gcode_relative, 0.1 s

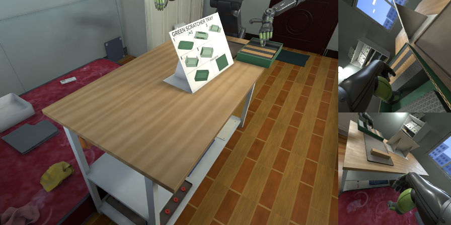R 377 -398 927, 10 13 -99, 69 70 16, 36, tips 15 21 124, 21 72 125, 4 72 125, -12 73 122, -27 74 109. L 495 428 834, 36 29 -89, -93 6 -36, 29, tips 14 -16 125, 15 -76 126, 6 -44 73, -10 -41 63, -22 -39 57. Base. Camera 1966 592 1384, -67 -39 -63, -50 87 0

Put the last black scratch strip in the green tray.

T2 G91 G1 X1.4 Y-0.1 Z0.2 A0.1 B-0.2 C0.0 S28.1
T2 M100 (ring) 0.1 0.2 1.0
T2 M100 (little) 0.4 0.0 1.5
